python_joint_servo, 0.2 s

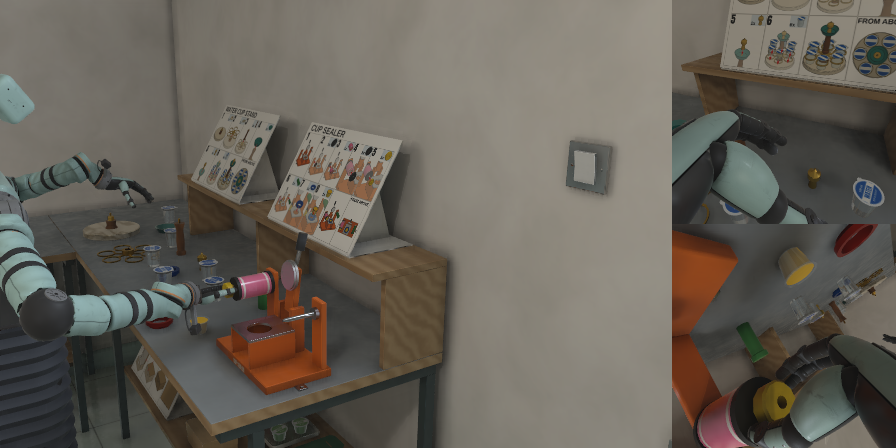R joints 7 73 -20 114 -26 5 -18, 520 -316 147, 100 0 0, 0 94 -33, 46, tips 13 10 105, 18 69 106, 4 69 106. L joints 26 71 -7 136 66 -88 137, 489 263 253, 46 -54 -70, -76 -64 0, 76, tips 13 5 104, 18 -83 106, 3 -84 105. Torso joints 227. Base. Camera -50 -1712 731, 51 81 -27, 85 -53 0
right.servo_j([0.127, 1.272, -0.347, 1.984, -0.450, 0.082, -0.315])
right.gripper.move(0.046)
right.move_thumb(0.013, 0.010, 0.105)
right.move_index(0.018, 0.069, 0.106)
right.move_middle(0.004, 0.069, 0.106)
left.servo_j([0.456, 1.237, -0.127, 2.378, 1.160, -1.544, 2.394])
left.gripper.move(0.076)
left.move_thumb(0.013, 0.005, 0.104)
left.move_index(0.018, -0.083, 0.106)
left.move_middle(0.003, -0.084, 0.105)
torso.move(0.227)
base.move(0.000, 0.000, 0.000)

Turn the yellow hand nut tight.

right.servo_j([0.510, 1.557, -0.846, 2.099, -0.275, -0.240, -0.392])
right.gripper.move(0.047)
right.move_thumb(0.012, 0.009, 0.105)
right.move_index(0.019, 0.069, 0.106)
right.move_middle(0.004, 0.070, 0.106)
left.servo_j([0.453, 1.235, -0.128, 2.377, 1.158, -1.541, 2.391])
left.gripper.move(0.077)
